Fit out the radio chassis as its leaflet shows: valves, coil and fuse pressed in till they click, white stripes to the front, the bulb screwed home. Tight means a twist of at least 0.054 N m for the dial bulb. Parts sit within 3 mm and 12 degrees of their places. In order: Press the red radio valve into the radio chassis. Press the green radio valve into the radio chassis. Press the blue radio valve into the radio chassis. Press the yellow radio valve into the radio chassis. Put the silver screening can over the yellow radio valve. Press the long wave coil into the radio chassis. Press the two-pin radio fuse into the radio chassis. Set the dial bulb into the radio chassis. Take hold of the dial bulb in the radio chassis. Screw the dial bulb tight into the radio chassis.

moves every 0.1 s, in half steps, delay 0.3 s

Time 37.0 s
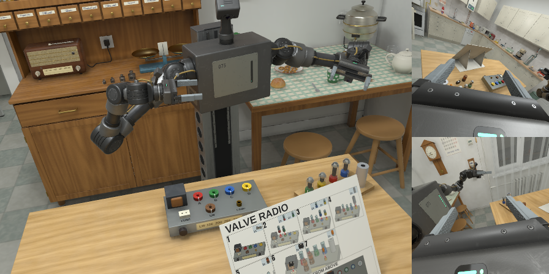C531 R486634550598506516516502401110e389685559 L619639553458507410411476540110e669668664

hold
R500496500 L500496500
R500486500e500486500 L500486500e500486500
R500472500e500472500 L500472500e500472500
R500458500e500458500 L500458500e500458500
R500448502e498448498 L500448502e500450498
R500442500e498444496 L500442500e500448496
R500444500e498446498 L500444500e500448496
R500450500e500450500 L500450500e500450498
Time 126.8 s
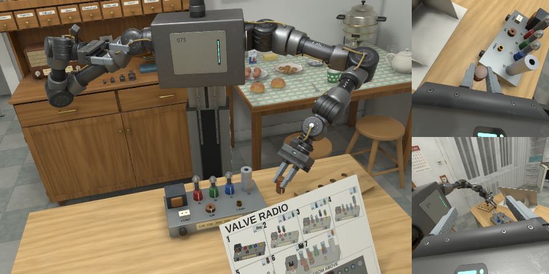C531 R422596547596507473473502404110e338647596 L541695486443571459442500581024e627624552

L378490496500492500500
L380500497500492500500
L382506498500492500500
L399510500
L422512498500496500500
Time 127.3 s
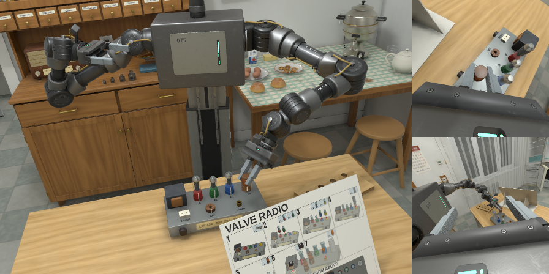C531 R422597547596507473473503404110e338647595 L515691485445571456437500577024e613626538

L451512500
L473506500
L488502501
hold
hold
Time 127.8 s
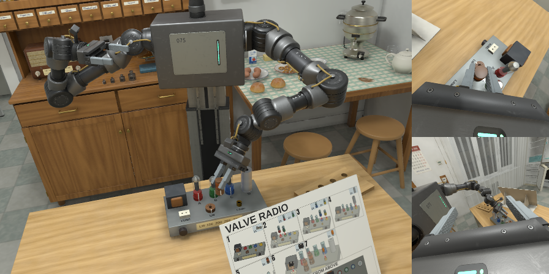C531 R422597547596506473473503404110e338647595 L495694485447571454434500575024e595631526

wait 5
L502500501
hold
hold
hold
L492502494
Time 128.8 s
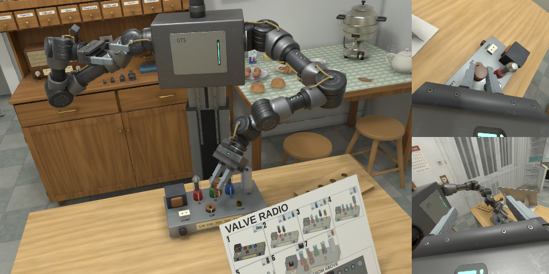C531 R422597547596506473473503404110e338647595 L495694485447571454434500575024e594631526

L482506486500498500500
L472510479
L468514475e463506485
L472518475e466506487
L479522480
L489520490
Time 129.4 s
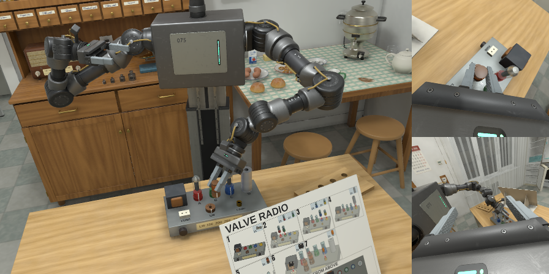C531 R422597547596506473473502404110e338647595 L492695483447571453433500575024e591632524

L493516496
L498514499
L500514500
L502514501
L502516501
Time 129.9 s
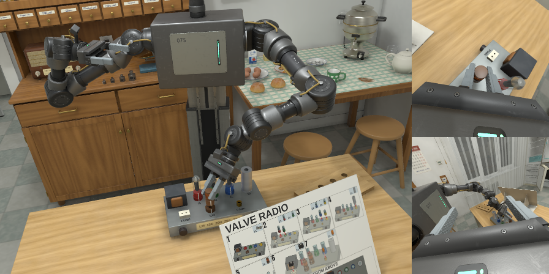C531 R422597547596506473473502404110e338647595 L487700479447571453433500575024e585635523

L502516501
L500516500
L500516500
L502522501
L500526500
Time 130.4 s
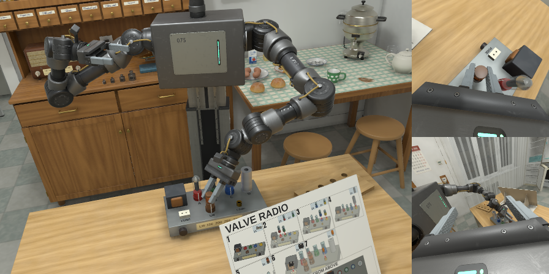C531 R422597547596506473473502404110e338647595 L487703479447571453433500575024e585637523

L500528500501500498500
hold
L502524501
L502516501
L502508501
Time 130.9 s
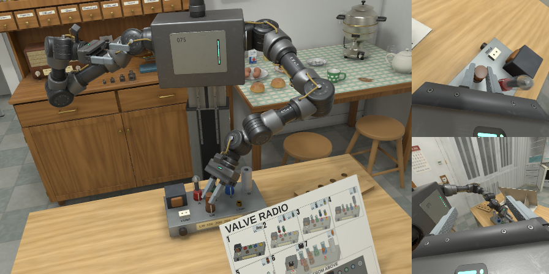C531 R422596548596506473473502404110e338647596 L487703479447570452433500574024e585638524

L502504501
L502500501
L502498501
hold
hold
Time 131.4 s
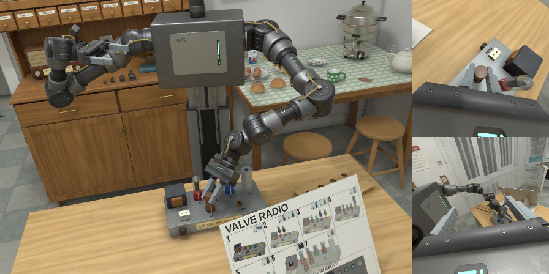C531 R422597547596506473473503404110e338647595 L487703479447570452433500574024e585638524

L502498501501500498520
hold
hold
hold
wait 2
L504494505
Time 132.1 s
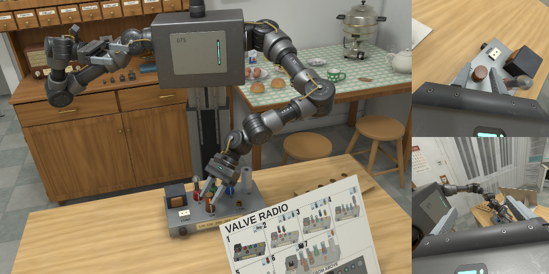C531 R422596547596506473473502404110e338647595 L487703479447570452433500574044e585637524

L512480511
L528462521500498500500
L540444532499496502500
L553440529498488504500
L558452518495476506500
L563470508493466505500
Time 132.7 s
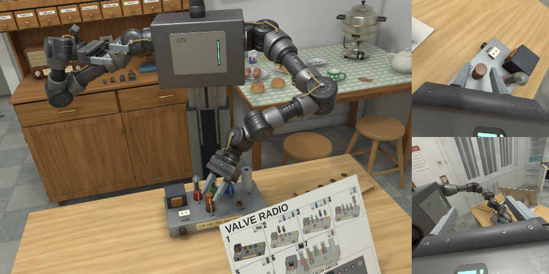C531 R422597547596506473473503404110e338647595 L490699482448571452433500574044e590633525

L563488503493460505500e535504520
L565498500493458505500e527506518
L565506500494458504500e523514516
L566510502495460502500e513514514
L569510501497458501500
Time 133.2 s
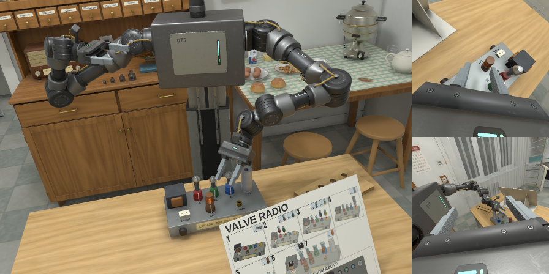C531 R422596547596506473473502404110e338647595 L503690485456566440419500559044e599632529

L568510503500458500500
L568510503500460500500
L562508502501464498500
L553508502501470498500e448496469
L542506501503474499500e437472457
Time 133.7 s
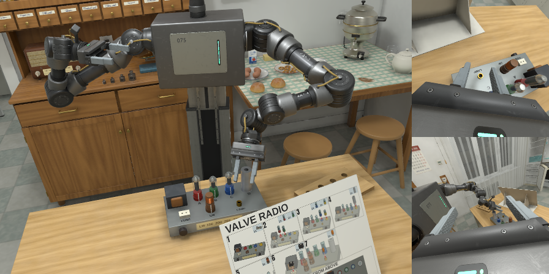C531 R422596547596507473473502404110e338647595 L520692485478564426404500528044e602634531

L538508501503476499500e420422441
L548510502505472498500e400378431
L566510502508466497500e399366442
L581510503511460497500e419392461
L587510506513458500500e452418480
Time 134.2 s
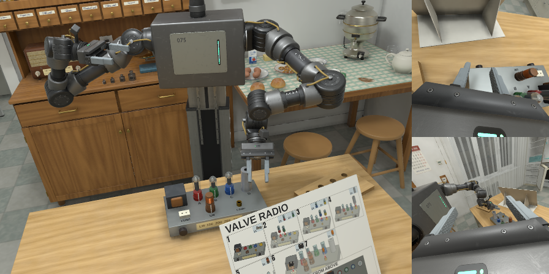C531 R422596547596507473473502404110e338647596 L531693487495564423400499505044e591629524

L589514510515458501500e484440496
L591516511519460503500e524460506
L592518513521462504500e559476521
L592526518523466507500
L595528517526470511500
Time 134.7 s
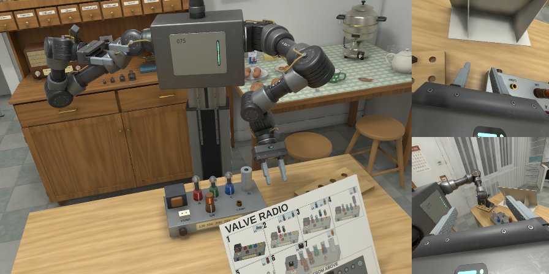C531 R422597547596506473473503404110e338648595 L549696488517570431403499475044e577606516

L599530517528472515500e629514564
L601530518531478518500e639524584
L603530519532486521500e639534598
L600528520531494523500
L596528518531502523500
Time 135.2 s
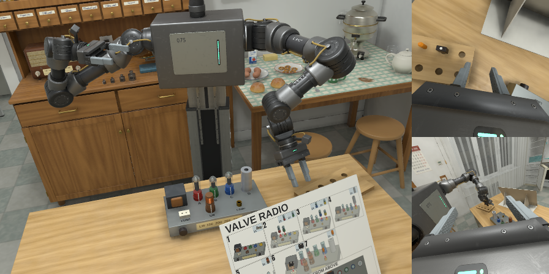C531 R422597547596506473473503404110e338648595 L573703492528585455415500448044e604605528

L582524515530508520500
L562520511523512516500
L540514509515510510500
L526508506511506505500
L512504504
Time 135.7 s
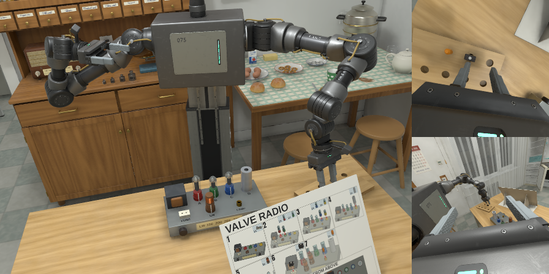C531 R423596547596507473473502404110e338647596 L594709496515596477416500446044e623609545

hold
L500500500500500500500
hold
hold
L500502500
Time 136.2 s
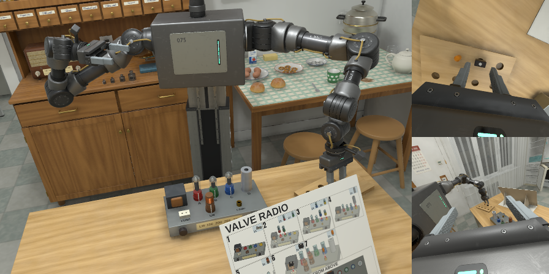C531 R422597547596506473473502404110e338647596 L600711497509598485414500450044e625609548

L501512498
L504524497500502500500
L505536496
L503540495
L502536496
L501526498
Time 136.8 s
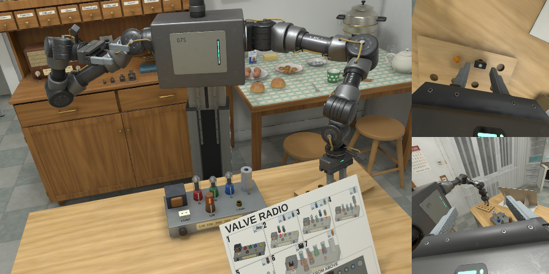C531 R422597547596506473473502404110e338647596 L600714497509598485413500450044e625610547

L500516500
L500510500
L500506500
hold
hold
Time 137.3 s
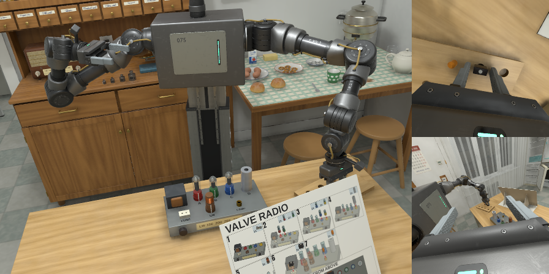C531 R422597547596507473473502404110e338647596 L601721496509598485413500450044e623615546

L500500500499500502475
hold
hold
hold
hold
hold
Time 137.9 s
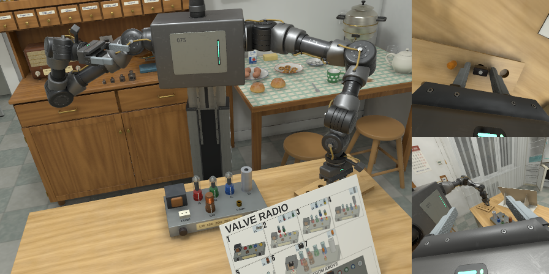C531 R422597547596506473473502404110e338647596 L601722496508598485413499450036e624615546

L500498500
L500492500
L500484500
L500470500
L502462501e504472502
L502464501e502476501
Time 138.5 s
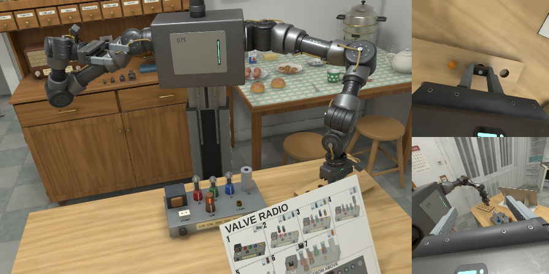C531 R422597547596506473473502404110e338647596 L601721496508598485413499450029e624615546

L500476500
L500488500
hold
hold
hold
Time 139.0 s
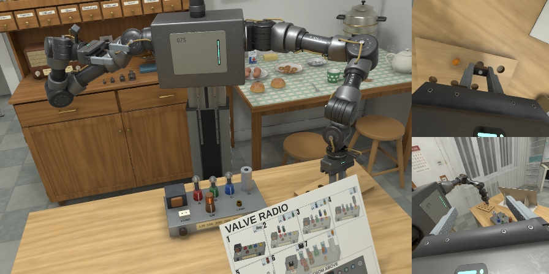C531 R422597547596506473473502404110e338647596 L601714496508598485413499450029e625610547

L480496499
L460490495500502500500
L433484490501504498500
L415480486501504498500
L394476484500506500500
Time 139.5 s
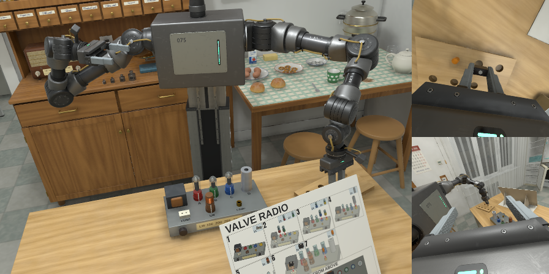C531 R422596547596507473473502404110e338647595 L599713496508599485413499450029e625610547

L386474482500506500500
L378472483500508500500e427484436
Re501500503 L378472483500508500500e418480436
L378470483500510500500
L381472482500510500500
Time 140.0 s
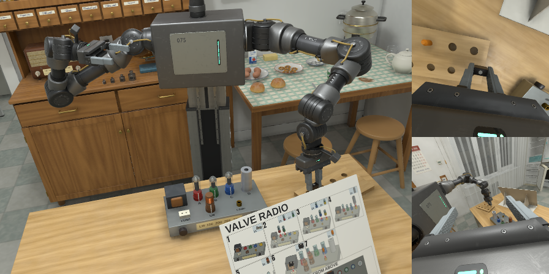C531 R422596547596507473473502404110e338647596 L573707492508598484411500455029e611608533

L379470481502510501500
L379472481502510501500
L378472483500510500500
L378472483500510500500e395484464
L378472483500510500500e392482470
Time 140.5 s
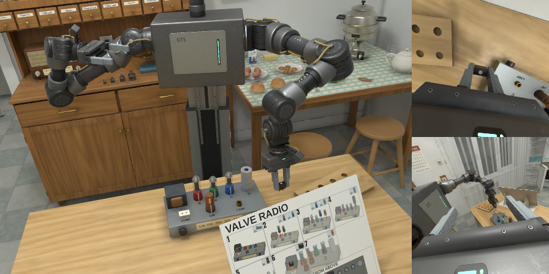C531 R422597547596507473473502404110e338647596 L544700488506599484407500462029e589604520

L379472481500510500500e393480477
L379470481499510502500
L380472484499510502500
L378474483497510501500
L378482483498508499500e377482503
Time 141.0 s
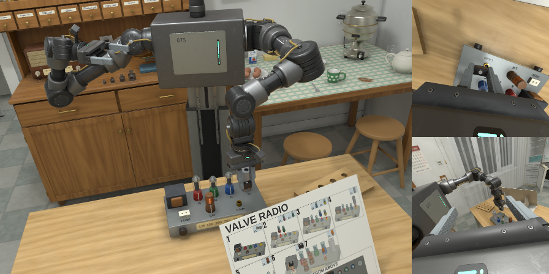C531 R422597547596506473473502404110e338647596 L518694484505599484405500469029e569601514

L377492482500508500500e367486511
L379504481500508500500e372500518
L389534484499506502500
L402560486497506501500
L425568489
